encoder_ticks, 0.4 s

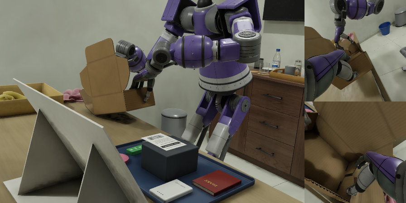R joints 45 16 -26 109 12 -89 25, 515 -103 83, -3 0 -100, 99 11 -3, 71, tips 15 4 124, 21 90 126, 4 90 125, -12 90 121. L joints 87 51 -77 98 98 -56 -44, 473 126 107, 0 1 -100, -14 99 1, 7, tips 16 -48 122, 20 -70 125, 3 -70 123, -13 -71 120. Torso joints 460. Base. Camera 1156 1148 417, -56 -79 -25, -82 57 4
2563,2233,1749,3290,2182,1039,2329,71,15,4,124,21,90,126,4,90,125,-12,90,121,3038,2628,1166,3165,3163,1408,1546,7,16,-48,122,20,-70,125,3,-70,123,-13,-71,120,460,0,0,2048

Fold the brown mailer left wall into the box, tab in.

2562,2233,1749,3290,2182,1039,2329,71,15,4,124,21,89,126,4,90,125,-12,90,121,3037,2628,1167,3166,3164,1410,1546,0,16,-53,119,19,-67,124,3,-69,123,-12,-70,120,460,0,0,2048
